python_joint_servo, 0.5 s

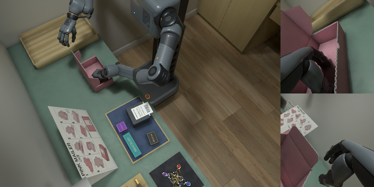R joints 27 75 -34 134 40 -46 46, 554 -146 1052, 30 17 -94, 83 44 35, 40, tips 17 19 123, 26 74 124, 6 76 124, -15 75 121. L joints 67 56 -104 112 35 -22 43, 486 34 799, 1 0 -100, -50 87 -1, 54, tips 17 -12 123, 27 -82 125, 6 -82 125, -13 -40 67. Torso joints 666. Base. Camera 685 800 2063, -25 -37 -90, -82 57 -1
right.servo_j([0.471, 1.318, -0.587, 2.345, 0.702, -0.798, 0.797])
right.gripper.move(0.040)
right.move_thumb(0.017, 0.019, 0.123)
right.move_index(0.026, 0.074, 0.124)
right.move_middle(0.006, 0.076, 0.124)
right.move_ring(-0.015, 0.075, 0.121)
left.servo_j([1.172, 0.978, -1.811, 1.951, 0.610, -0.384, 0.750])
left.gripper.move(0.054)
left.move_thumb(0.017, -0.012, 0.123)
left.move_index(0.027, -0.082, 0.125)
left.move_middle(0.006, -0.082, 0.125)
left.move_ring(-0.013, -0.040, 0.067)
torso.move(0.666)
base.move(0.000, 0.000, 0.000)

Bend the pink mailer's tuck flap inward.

right.servo_j([0.877, 1.013, -0.780, 2.199, 0.757, -1.382, 1.038])
right.move_index(0.026, 0.075, 0.124)
right.move_middle(0.006, 0.075, 0.124)
right.move_ring(-0.016, 0.075, 0.121)
left.servo_j([1.139, 0.965, -1.801, 1.926, 0.584, -0.375, 0.757])
left.gripper.move(0.039)
left.move_thumb(0.018, -0.019, 0.123)
